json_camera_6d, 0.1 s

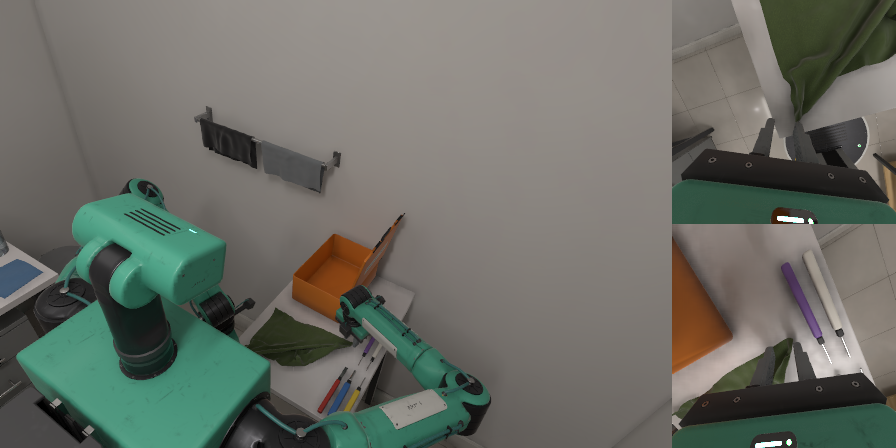R 49 360 1235, -3 71 71, 68 54 -50, 28. L -313 365 1166, -3 69 72, 54 61 -57, 28. Base. Camera 1063, 10 -79 -61
{"right": {"position": [0.049, 0.360, 1.235], "rotation": [0.735, -0.461, 0.498, 0.678, 0.536, -0.504], "gripper": 0.028}, "left": {"position": [-0.313, 0.365, 1.166], "rotation": [0.839, -0.376, 0.392, 0.543, 0.615, -0.572], "gripper": 0.028}, "base": [0.000, 0.000, 0.000]}

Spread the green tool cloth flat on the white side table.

{"right": {"position": [0.046, 0.340, 1.222], "rotation": [0.685, -0.488, 0.541, 0.727, 0.500, -0.470], "gripper": 0.028}, "left": {"position": [-0.306, 0.350, 1.153], "rotation": [0.804, -0.411, 0.429, 0.594, 0.589, -0.548], "gripper": 0.028}, "base": [0.000, 0.000, 0.000]}
